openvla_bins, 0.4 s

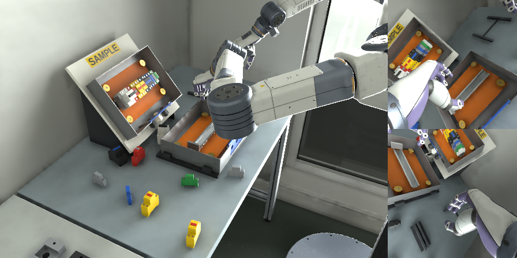R 183 -241 1456, 1 81 59, -100 5 -6, 26, tips 15 26 124, 24 67 125, 7 67 125, -10 40 66, -22 39 59. L 56 -95 1259, 6 82 57, 69 37 -62, 44, tips 15 -5 125, 15 -85 125, 6 -44 74, -10 -40 66, -21 -39 59. Base. Camera 837, 0 -81 -59

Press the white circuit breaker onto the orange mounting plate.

128 128 128 128 128 128 70 128 128 128 128 128 128 128 128 128 128 128 128 128 128 128 113 131 131 136 84 92 79 128 124 128 128 131 128 128 128 128 128 128 128 128 128 128 128 128 128
